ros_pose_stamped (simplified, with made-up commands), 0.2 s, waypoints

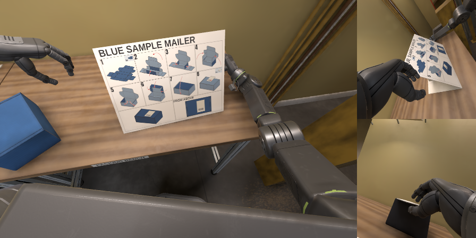R 725 -93 79, 47 78 -41, 51 14 85, 18, tips 12 24 105, 20 55 106, 5 54 105, -8 33 55, -18 32 50. L 380 332 260, 13 -12 -98, -69 70 -18, 30, tips 13 -18 104, 17 -61 105, 3 -61 105, -11 -61 102, -23 -63 92. Base. Head 6 57. Camera 122 8 511, 53 5 -84, 10 -99 0
right_pose: {position: {x: 0.7253, y: -0.0933, z: 0.0788}, orientation: {x: 0.369, y: 0.753, z: 0.543, w: 0.045}}
right_gripper: {position: 0.0180}
right_thumb: {thumb_x: 0.0123, thumb_y: 0.0239, thumb_z: 0.1047}
right_index: {index_x: 0.0199, index_y: 0.0548, index_z: 0.1055}
right_middle: {middle_x: 0.0050, middle_y: 0.0543, middle_z: 0.1051}
right_ring: {ring_x: -0.0081, ring_y: 0.0333, ring_z: 0.0552}
right_little: {little_x: -0.0183, little_y: 0.0324, little_z: 0.0499}
left_pose: {position: {x: 0.3799, y: 0.3321, z: 0.2603}, orientation: {x: -0.380, y: 0.921, z: -0.081, w: 0.036}}
left_gripper: {position: 0.0302}
left_thumb: {thumb_x: 0.0126, thumb_y: -0.0181, thumb_z: 0.1042}
left_index: {index_x: 0.0173, index_y: -0.0606, index_z: 0.1050}
left_middle: {middle_x: 0.0033, middle_y: -0.0612, middle_z: 0.1052}
left_ring: {ring_x: -0.0107, ring_y: -0.0610, ring_z: 0.1023}
left_little: {little_x: -0.0230, little_y: -0.0627, little_z: 0.0917}
base: {forward: 0.0000, left: 0.0000, turn_left: 0.000}
head: {pan: 0.101, tilt: 1.001}

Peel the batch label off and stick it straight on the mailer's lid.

right_pose: {position: {x: 0.7374, y: -0.0742, z: 0.0785}, orientation: {x: 0.370, y: 0.754, z: 0.541, w: 0.046}}
right_thumb: {thumb_x: 0.0124, thumb_y: 0.0239, thumb_z: 0.1048}
right_index: {index_x: 0.0206, index_y: 0.0543, index_z: 0.1059}
right_ring: {ring_x: -0.0081, ring_y: 0.0333, ring_z: 0.0553}
right_little: {little_x: -0.0181, little_y: 0.0324, little_z: 0.0499}
left_pose: {position: {x: 0.3800, y: 0.3326, z: 0.2601}, orientation: {x: -0.380, y: 0.921, z: -0.081, w: 0.035}}
left_gripper: {position: 0.0306}
left_thumb: {thumb_x: 0.0127, thumb_y: -0.0178, thumb_z: 0.1042}
left_index: {index_x: 0.0173, index_y: -0.0600, index_z: 0.1050}
left_middle: {middle_x: 0.0033, middle_y: -0.0614, middle_z: 0.1051}
left_ring: {ring_x: -0.0107, ring_y: -0.0612, ring_z: 0.1023}
left_little: {little_x: -0.0229, little_y: -0.0624, little_z: 0.0918}
base: {forward: 0.0001, left: -0.0002, turn_left: 0.000}
